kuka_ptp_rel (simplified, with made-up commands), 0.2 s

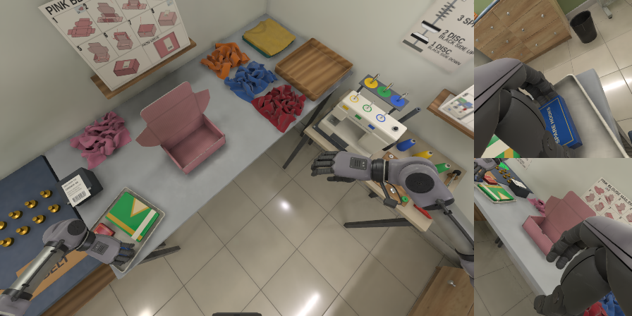R joints -10 63 124 102 -57 -53, 388 -282 1054, 10 29 -95, 29 90 31, 47, tips 15 16 125, 23 78 125, 5 78 125, -14 78 122, -35 78 109. L joints -33 55 97 87 -82 -126, 140 464 820, -2 -3 -100, 51 86 -4, 64, tips 14 -5 124, 24 -83 125, 5 -84 125, -14 -84 122, -35 -79 109. Torso joints 567. Base. Head 0 69. Camera 216 0 1654, 36 0 -93, 0 -100 0

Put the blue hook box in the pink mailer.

R: PTP_REL {A1 0.06, A2 -0.18, A3 -0.01, A4 -0.14, A5 -0.12, A6 0.05}
L: PTP_REL {A1 -1.11, A2 1.82, A3 1.15, A4 1.59, A5 1.13, A6 0.57}
L: GRIP(48.9)
